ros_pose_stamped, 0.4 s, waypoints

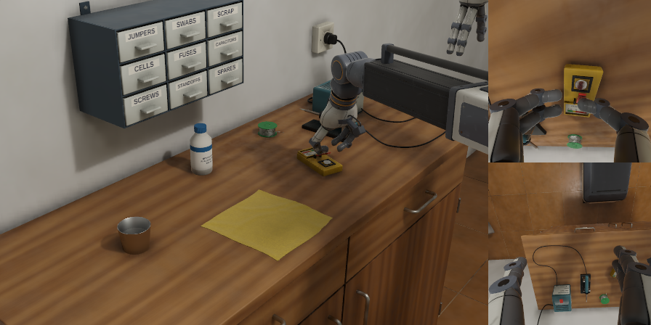R 507 -418 297, 0 0 -100, 0 100 0, 126, tips 0 -75 146, 12 74 147, -12 74 147. L 704 -160 48, 26 -18 -95, 34 94 -9, 20, tips 0 19 130, 12 -18 131, -12 -17 131. Camera -18 998 685, 59 -68 -45, -76 -65 0
right_pose: {position: {x: 0.5066, y: -0.4184, z: 0.2969}, orientation: {x: -0.001, y: -1.000, z: 0.000, w: 0.001}}
right_gripper: {position: 0.1261}
right_thumb: {thumb_x: 0.0000, thumb_y: -0.0749, thumb_z: 0.1456}
right_index: {index_x: 0.0115, index_y: 0.0736, index_z: 0.1467}
right_middle: {middle_x: -0.0115, middle_y: 0.0736, middle_z: 0.1467}
left_pose: {position: {x: 0.7040, y: -0.1603, z: 0.0479}, orientation: {x: 0.164, y: 0.973, z: -0.069, w: 0.144}}
left_gripper: {position: 0.0199}
left_thumb: {thumb_x: 0.0000, thumb_y: 0.0193, thumb_z: 0.1297}
left_index: {index_x: 0.0115, index_y: -0.0179, index_z: 0.1310}
left_middle: {middle_x: -0.0115, middle_y: -0.0175, middle_z: 0.1305}

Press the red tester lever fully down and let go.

right_pose: {position: {x: 0.5065, y: -0.4185, z: 0.2969}, orientation: {x: 0.000, y: -1.000, z: 0.000, w: 0.001}}
left_pose: {position: {x: 0.6951, y: -0.1572, z: 0.0336}, orientation: {x: 0.164, y: 0.974, z: -0.068, w: 0.144}}
left_gripper: {position: 0.0193}
left_thumb: {thumb_x: 0.0000, thumb_y: 0.0183, thumb_z: 0.1297}
left_index: {index_x: 0.0115, index_y: -0.0178, index_z: 0.1311}
left_middle: {middle_x: -0.0115, middle_y: -0.0176, middle_z: 0.1305}
